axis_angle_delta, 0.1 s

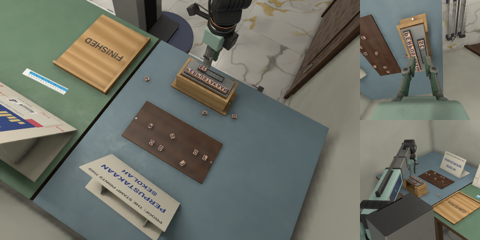R 502 -538 169, 0 0 -100, 18 98 0, 22. Camera 603 -978 743, -13 36 -92, 86 50 7

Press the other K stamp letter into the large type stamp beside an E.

position: 2.3 -4.0 2.6; rotation: 0.11 0.03 -0.99 20.0
